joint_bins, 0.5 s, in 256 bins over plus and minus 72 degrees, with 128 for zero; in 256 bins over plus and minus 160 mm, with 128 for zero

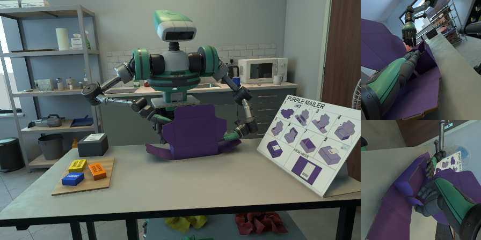R joints 12 64 -34 127 69 -41 -60, 388 -138 76, 47 5 -88, -3 100 5, 26, tips 15 26 125, 21 67 126, 4 67 125, -12 68 121, -28 70 109. L joints 24 40 -40 82 113 -66 -89, 396 99 -6, -9 -48 -87, -2 88 -48, 28, tips 51 -106 74, 27 -144 97, 4 -154 102, -18 -145 97, -40 -124 83. Torso joints 284. Base. Camera 1439 -339 456, -94 24 -25, 26 97 -5

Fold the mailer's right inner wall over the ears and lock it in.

140 123 132 110 170 104 121 64 128 129 128 128 128 128 128 128 128 128 127 128 128 127 128 128 128 128 128 128 128 128 84 127 128 129 128 128 128 128 128 128 128 128 128 128 129 130 128 128 128 128
